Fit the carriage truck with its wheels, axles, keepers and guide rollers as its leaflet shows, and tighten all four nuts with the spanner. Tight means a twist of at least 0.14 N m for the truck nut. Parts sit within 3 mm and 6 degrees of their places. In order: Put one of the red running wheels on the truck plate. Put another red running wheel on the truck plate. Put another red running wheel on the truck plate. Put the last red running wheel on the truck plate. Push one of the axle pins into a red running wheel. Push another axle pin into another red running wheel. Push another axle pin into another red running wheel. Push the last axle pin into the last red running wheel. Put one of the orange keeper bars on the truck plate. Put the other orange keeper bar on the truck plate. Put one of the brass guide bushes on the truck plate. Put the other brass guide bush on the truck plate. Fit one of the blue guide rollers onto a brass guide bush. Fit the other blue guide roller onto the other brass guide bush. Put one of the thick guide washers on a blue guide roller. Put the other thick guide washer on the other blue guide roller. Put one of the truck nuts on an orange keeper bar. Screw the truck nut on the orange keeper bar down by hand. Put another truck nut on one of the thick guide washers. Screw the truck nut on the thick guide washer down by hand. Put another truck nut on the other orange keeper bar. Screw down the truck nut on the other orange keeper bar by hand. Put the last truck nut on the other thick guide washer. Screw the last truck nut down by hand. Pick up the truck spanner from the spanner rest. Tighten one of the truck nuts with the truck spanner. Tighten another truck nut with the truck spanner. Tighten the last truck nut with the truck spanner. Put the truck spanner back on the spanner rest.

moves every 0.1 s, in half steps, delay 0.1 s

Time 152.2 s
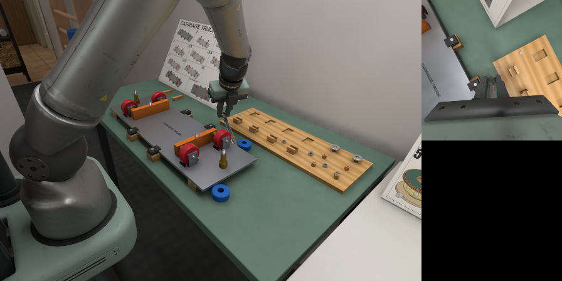C533 R513601440489594532594500534018e492495352

R480508506496494499500
R487500516499502499500
R495492526501508501500
R500490531506510503500
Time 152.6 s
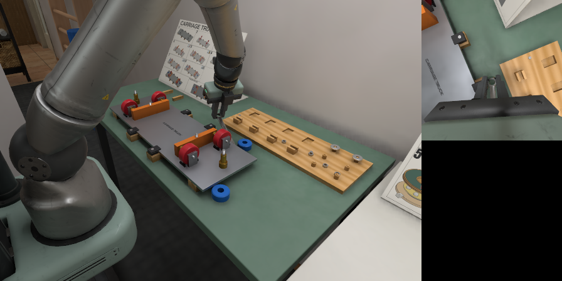C533 R509602442489595529593500536018e492495356

R505494532506510503500
R506498534503510500500
R507500532501510499500
R505498527500510500500
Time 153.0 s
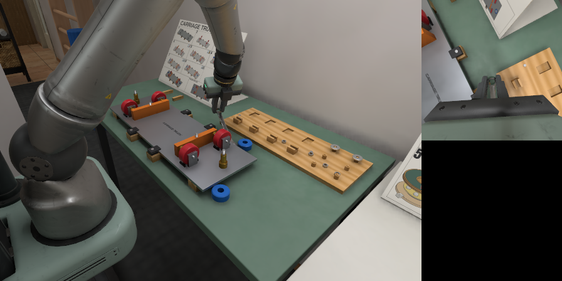C533 R510601450490594533596500529018e492496360

R503498514
R501500504
R500500500
hold
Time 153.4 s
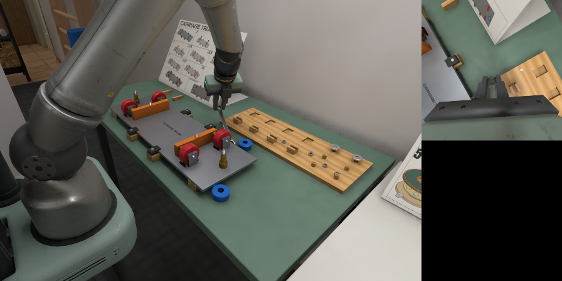C533 R511601453491594533597500526018e492496361

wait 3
R500486500
R500470500
R499466501
R494470506499500499500
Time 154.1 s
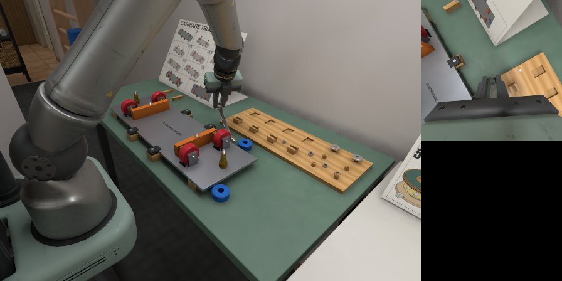C533 R511597453491594533597500526018e490494360

R479482521496494499500
R462494539493488499500
R445504556491484497500
R434506564491482497500
